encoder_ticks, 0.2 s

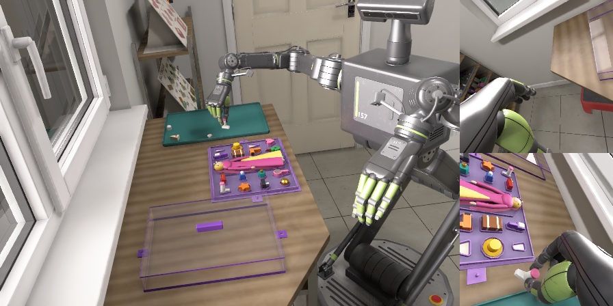R joints 110 115 -99 104 105 -70 -36, 298 -536 92, -1 0 -100, 92 39 -1, 3, tips 15 33 124, 16 57 126, 7 45 63, -10 43 55, -22 42 51. L joints 102 67 -72 116 79 -89 47, 453 287 242, 0 0 -100, -100 0 0, 96, tips 15 12 123, 21 -106 124, 4 -106 125, -13 -107 122, -28 -104 102. Torso joints 303. Base. Camera 1033 702 762, -45 -75 -49, -82 56 -11
3295,3360,920,3232,3242,1250,1641,3,15,33,124,16,57,126,7,45,63,-10,43,55,-22,42,51,3204,2816,1232,3371,2949,1030,2586,96,15,12,123,21,-106,124,4,-106,125,-13,-107,122,-28,-104,102,303,0,0,2048

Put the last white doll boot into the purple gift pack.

3302,3272,884,3170,3325,1221,1491,0,17,44,121,18,46,122,7,45,63,-10,43,56,-21,41,51,3204,2816,1232,3371,2949,1030,2586,96,15,12,123,21,-106,124,4,-106,125,-13,-107,122,-28,-104,102,303,0,0,2048
